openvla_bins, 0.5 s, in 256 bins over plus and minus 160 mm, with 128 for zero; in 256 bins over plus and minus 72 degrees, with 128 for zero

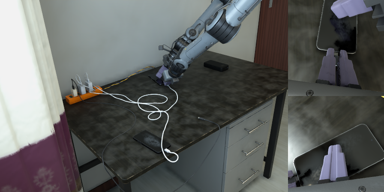R 86 -119 1564, -59 75 31, -9 -44 89, 0. L 126 -74 1486, -20 35 91, 93 -22 29, 10. Base. Camera 1380, -7 -89 -45

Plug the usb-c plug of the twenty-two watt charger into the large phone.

128 128 128 128 128 128 0 129 126 131 128 125 127 0 128 128 128
